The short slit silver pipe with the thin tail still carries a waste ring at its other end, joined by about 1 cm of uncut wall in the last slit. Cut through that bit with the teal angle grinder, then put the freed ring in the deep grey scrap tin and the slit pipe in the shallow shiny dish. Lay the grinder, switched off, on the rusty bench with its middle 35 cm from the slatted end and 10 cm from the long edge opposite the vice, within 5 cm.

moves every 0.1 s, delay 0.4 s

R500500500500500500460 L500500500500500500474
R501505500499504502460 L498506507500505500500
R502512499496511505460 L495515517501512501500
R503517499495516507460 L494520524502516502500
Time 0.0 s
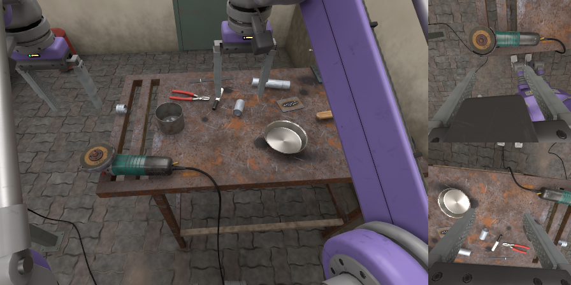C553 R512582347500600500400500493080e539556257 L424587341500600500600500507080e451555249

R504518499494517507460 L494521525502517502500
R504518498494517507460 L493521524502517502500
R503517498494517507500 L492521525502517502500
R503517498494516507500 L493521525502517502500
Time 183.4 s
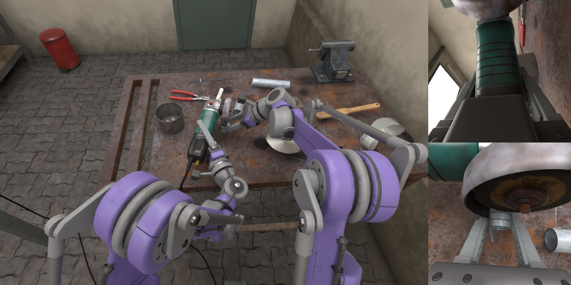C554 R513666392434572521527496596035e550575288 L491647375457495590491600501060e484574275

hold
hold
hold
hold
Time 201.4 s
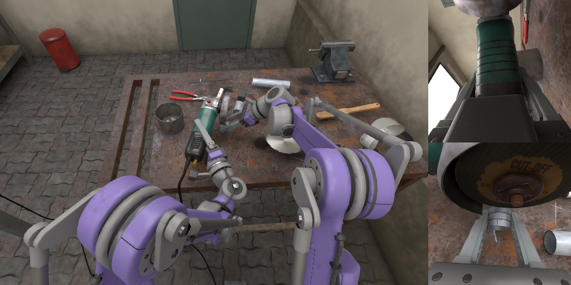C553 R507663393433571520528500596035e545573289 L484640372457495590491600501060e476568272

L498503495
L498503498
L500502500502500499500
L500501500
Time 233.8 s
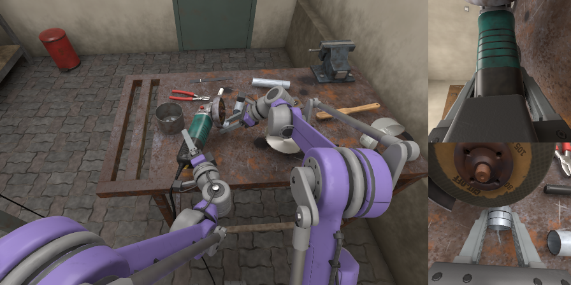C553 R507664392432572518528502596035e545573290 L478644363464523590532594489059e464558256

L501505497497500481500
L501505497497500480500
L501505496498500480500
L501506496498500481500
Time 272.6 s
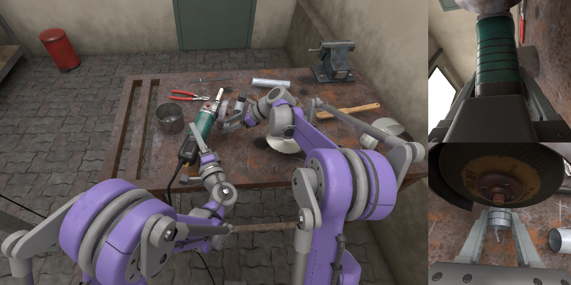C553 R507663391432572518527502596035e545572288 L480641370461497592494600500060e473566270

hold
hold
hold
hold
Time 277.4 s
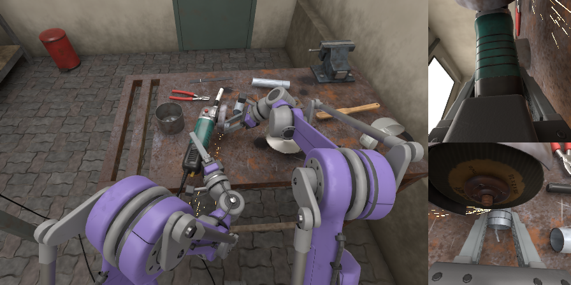C553 R507664391432572517527502596035e545573289 L481645364454497589496600502060e478569273

L496492501
L497494501
L499496501503499498500
L500497501503500498500
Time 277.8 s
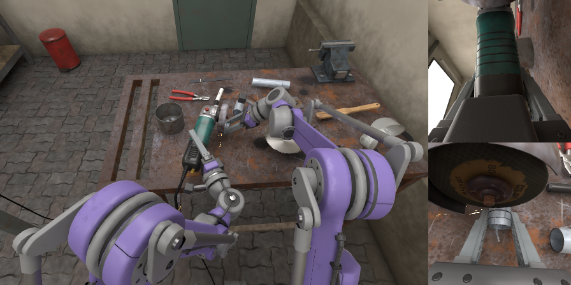C554 R513667391432572517527502596035e550576289 L486645364455499589494600498059e480569269

hold
hold
hold
L500498500503500498500
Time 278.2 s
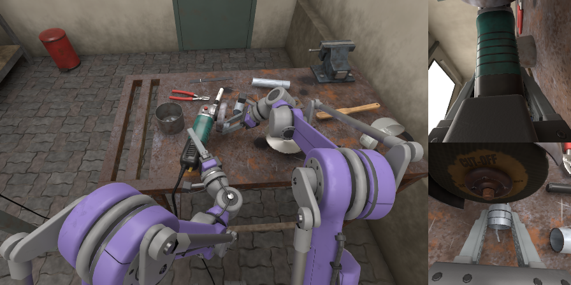C553 R507664391432572518527502596035e545573289 L479641364454498589494600499059e474565268

hold
hold
hold
hold
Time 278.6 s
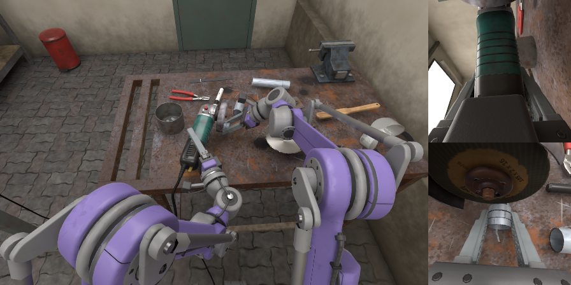C553 R507664391432572518527502596035e545573289 L479641364455498589495600500059e474565269

hold
hold
hold
hold
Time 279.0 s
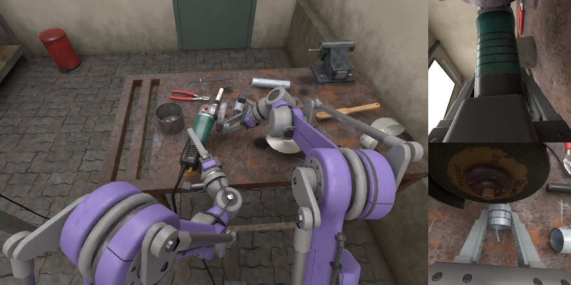C553 R507664391432572518527502596035e545573289 L479641364455498589495600500059e474565269

hold
hold
hold
hold
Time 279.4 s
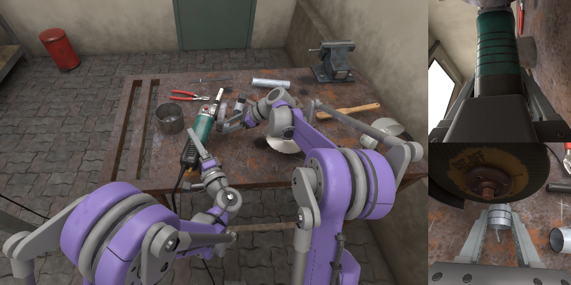C553 R507664391432572518527502596035e545573289 L479641364455498589495600500059e474565269

hold
hold
hold
hold
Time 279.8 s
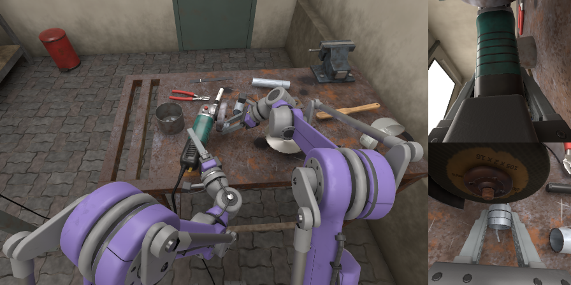C553 R507664391432572518527502596035e545573289 L479641364455498589495600500059e474565269

hold
hold
R500501500 L500496500
R500500499500500499510 L500495500
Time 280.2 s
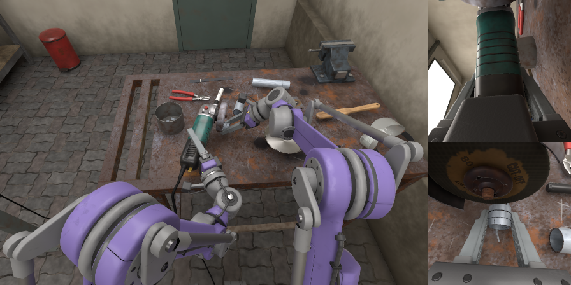C553 R507664391432572518527502596035e545573289 L479641364455498589495600500059e474565269

R500499498500500500507 L501494499
R500498499501500500500
R500496500506500498500 L500496499
R499494500510500497500
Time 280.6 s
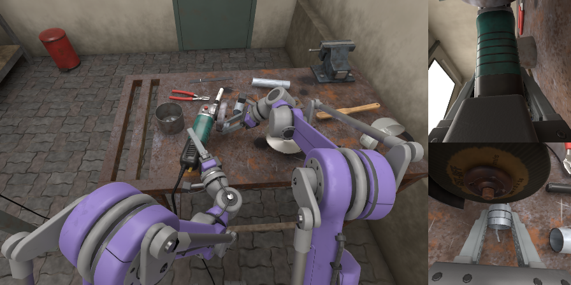C553 R507664391433572518527502596035e545572289 L479641364455498589495600500059e474565268

R499495499508500498500
hold
hold
hold
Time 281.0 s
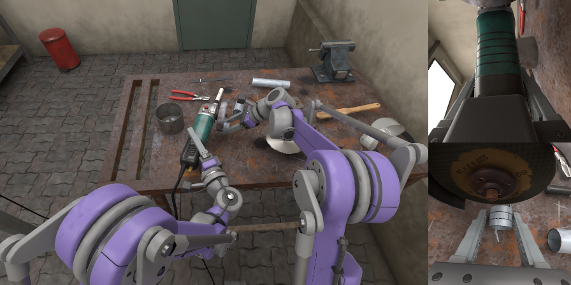C554 R513666391434572522527496596042e550574287 L485644364455498589495600500059e479568268

hold
hold
L500496498
hold
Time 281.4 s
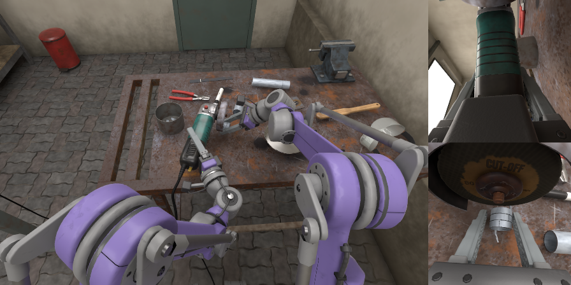C554 R512665391435572525527491596042e550573285 L485644364455498589495600500059e479568268

hold
hold
hold
hold
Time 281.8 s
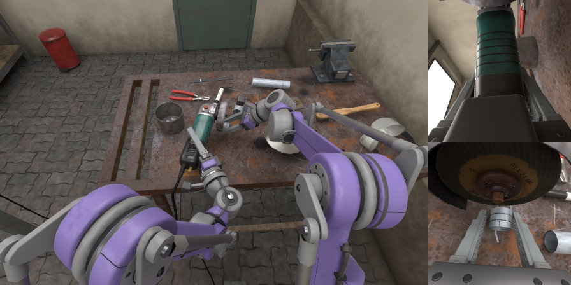C554 R512665391435571525527491596042e550573285 L485643364455498589495600500059e479568268

R500500499500500500460
R500500499500500500460
R500500499500500500460
hold
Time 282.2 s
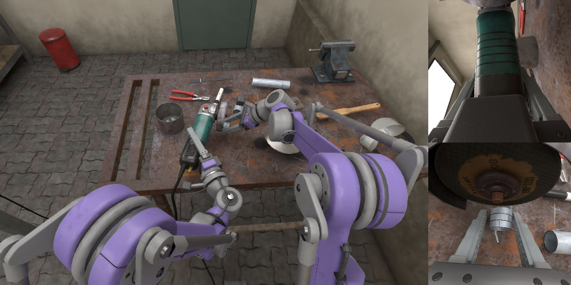C553 R507662391435571525527491596042e544569284 L479640363455498589495600500059e474565267

hold
hold
hold
R500499499496500501500
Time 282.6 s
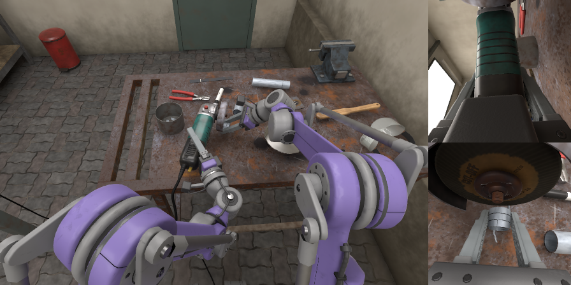C553 R507662391435571525527491596035e544569285 L479640363455498589495600500059e474565267

R500499499491500502500
R500501500491500502500
R500503500
R500504499
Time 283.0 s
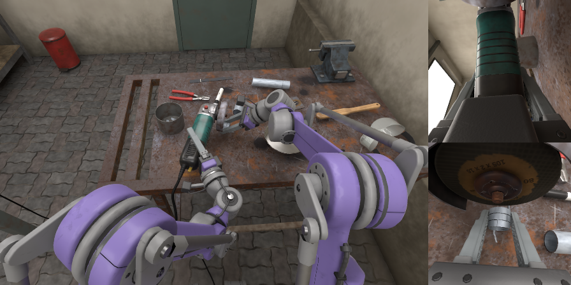C553 R507662391434572523527494596035e544570285 L479640363455498589495600500059e474565267

R500506499
hold
hold
hold
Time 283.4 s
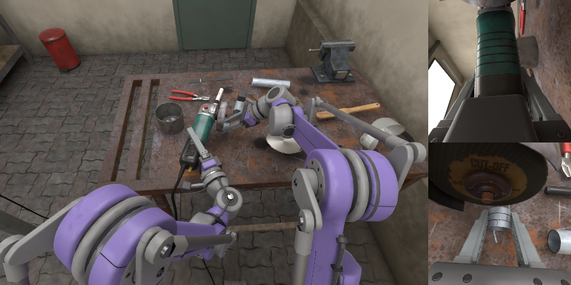C554 R512665391433572518527502596035e550575288 L485643364455498589495600500059e479568268

hold
hold
hold
hold
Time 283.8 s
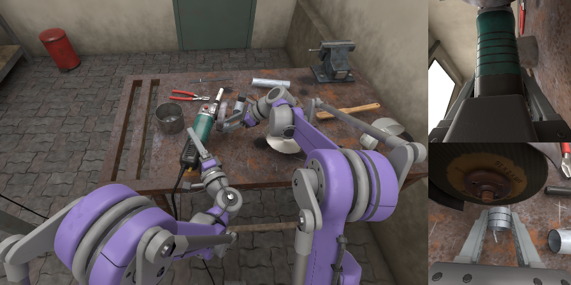C553 R507662391432571518528502596035e545572288 L479640363455498589495600500059e474565268

hold
hold
hold
hold
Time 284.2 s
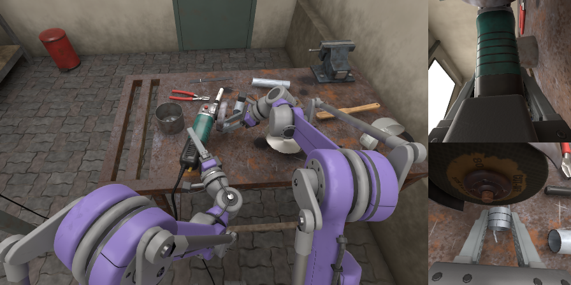C553 R507662391432571518528502596035e545572288 L479640363455498589495600500059e474565268

hold
hold
hold
hold
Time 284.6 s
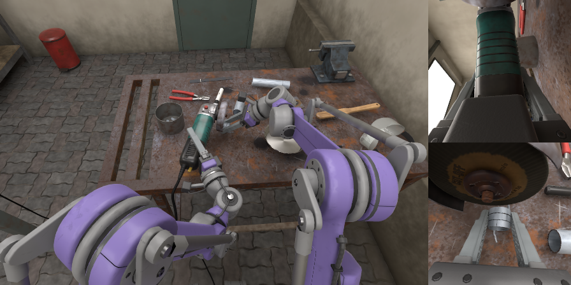C553 R507662391432571518528502596035e545572288 L479640363455498589495600500059e474565268

hold
L501498503502500498500
L502499506501501497500
L503501508
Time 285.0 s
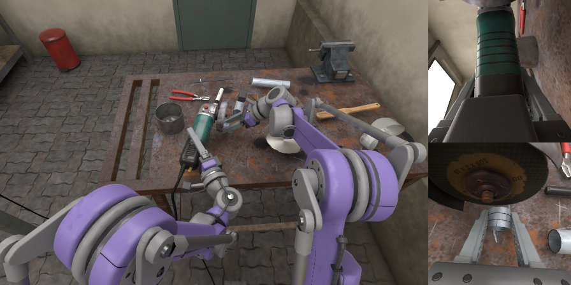C553 R507662391432571518528502596035e545572288 L479640363455498589495600500059e474565268

L503503507502501498500
L502503504502501498500
L500501501
L499501499
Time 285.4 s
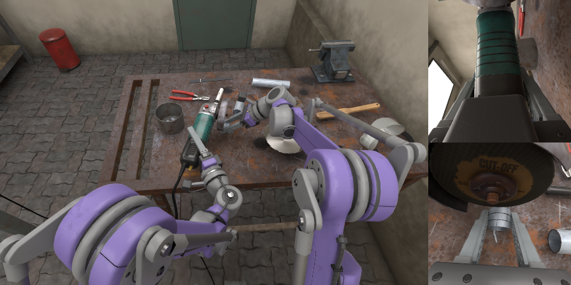C553 R507662391432571518528502596035e545572288 L480641365455499590496600499059e474565268

R500506500 L500503498
R500507500 L500504498
L500504498
L500503498
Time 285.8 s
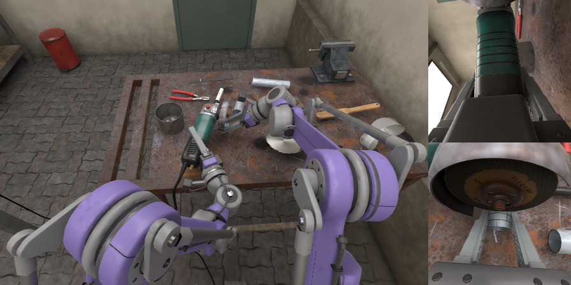C553 R507662391432571518528502596035e545572288 L480643366456499590497600499059e475566270

L500503498
R500506502 L500502498
L500504498497501501500
L500501497497501501500
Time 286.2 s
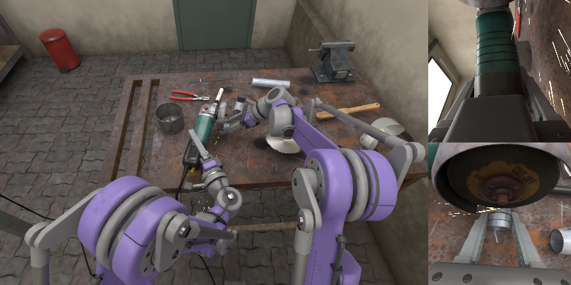C553 R507663390433572517527502596036e544572288 L480645366455498589499600502059e476568272

hold
R500503502
R500503502501501500500 L501497499
hold
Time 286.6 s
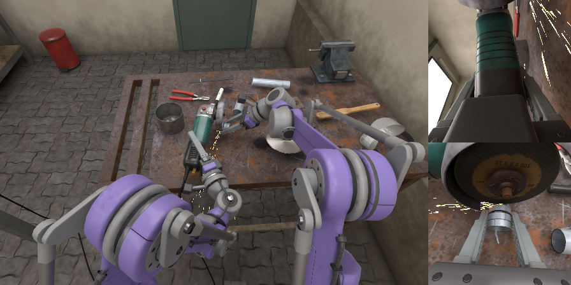C553 R507664390432572518527502596036e545572288 L480647365455499589498600501060e477569273

hold
L500497500504501498500
hold
hold
